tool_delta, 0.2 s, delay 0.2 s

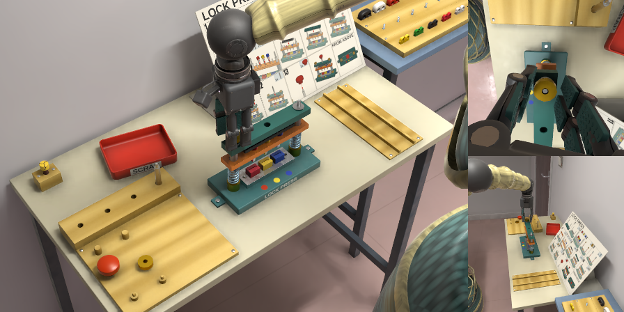R 0 938 995, 1 100 1, -39 0 92, 37. Base. Camera 1117, 0 71 70, 100 0 0

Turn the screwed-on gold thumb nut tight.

R500500500499500404500 B500500500
